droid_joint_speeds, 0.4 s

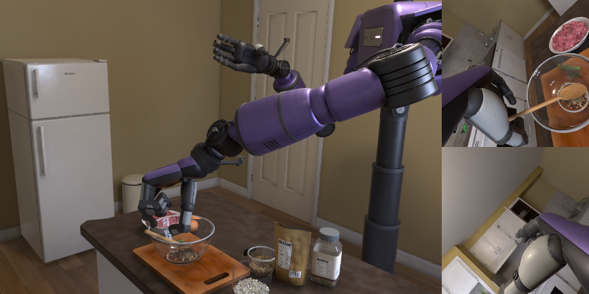R joints 19 22 -21 132 -136 29 -99, 650 -34 689, 10 98 15, 96 -13 24, 168, tips 26 -19 216, 37 182 218, 7 183 219, -22 184 213, -49 181 180. L joints 74 66 -98 91 43 -31 27, 843 639 165, 17 28 -94, -93 37 -6, 22, tips 29 -48 197, 30 -117 199, 10 -76 130, -17 -71 115, -37 -68 104. Torso joints 776. Camera 583 1731 702, 8 -97 -25, -100 -9 2

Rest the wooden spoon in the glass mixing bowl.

[0.00, 0.00, 0.00, 0.00, 0.00, 0.01, 0.00, 0.00, 0.000, 0.000, 0.000, 0.000, 0.000, 0.000, 0.000, 0.000, 0.000, 0.000, 0.000, 0.000, 0.000, 0.000, 0.000, 0.22, 0.14, -0.03, 0.28, 0.11, -0.21, -0.04, 0.83, 0.000, 0.000, 0.000, 0.000, 0.000, 0.000, 0.000, 0.000, 0.000, 0.000, 0.000, 0.000, 0.000, 0.000, 0.000, -0.003]
